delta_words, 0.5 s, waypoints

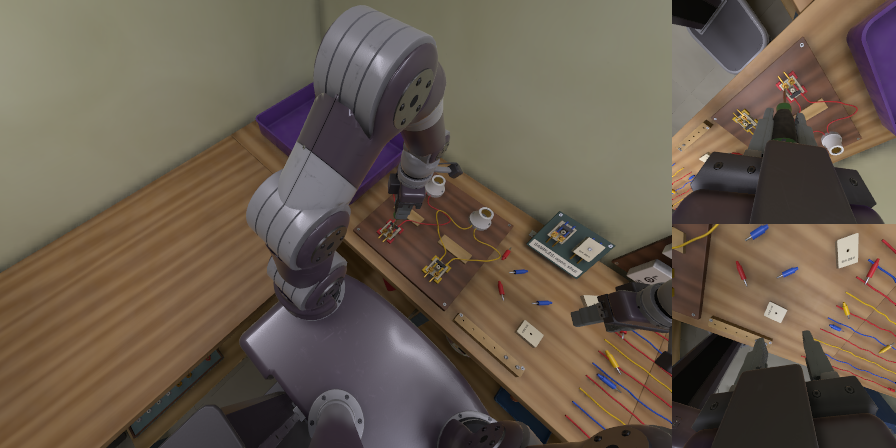R 517 577 93, 1 100 0, 99 -1 -17, 52. L 162 584 364, 1 100 0, 7 0 100, 30. Base. Camera 749, 0 88 48, 100 0 0

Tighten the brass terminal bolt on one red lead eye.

R near 1 L down 5 tipaway 0 close 10 B500500500
